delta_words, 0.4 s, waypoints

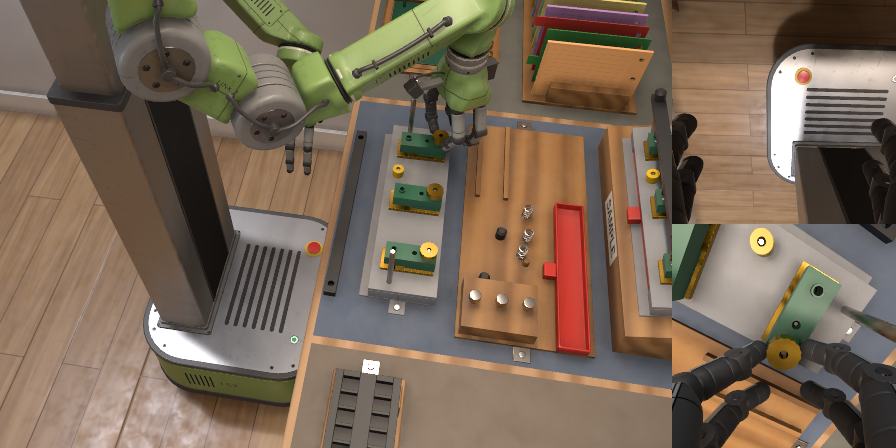R 178 800 718, 0 100 0, -37 0 93, 23, tips 18 -19 147, 18 20 147, -18 20 147, -18 -19 147. L -74 1090 955, 0 100 0, -16 0 -99, 126, tips 18 74 147, 18 -74 147, -18 -74 147, -18 74 147. Base. Camera 1692, -1 83 56, 100 1 0

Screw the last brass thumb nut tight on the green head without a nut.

R near 2 cw 6 close 19t500522490i500470486m500470487r500530486 B500500500
